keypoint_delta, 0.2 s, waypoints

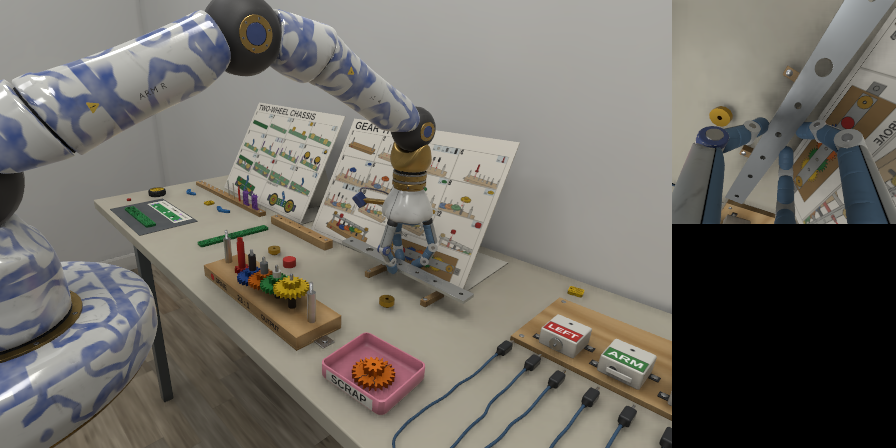R 131 368 737, 0 100 0, 75 0 66, 33, tips 0 -28 147, 18 14 145, -18 14 144. Base. Camera 415, 0 37 93, 100 -1 0

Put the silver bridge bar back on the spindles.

R485455498512501509489501489t500509497i495494497m504495498 B500500500
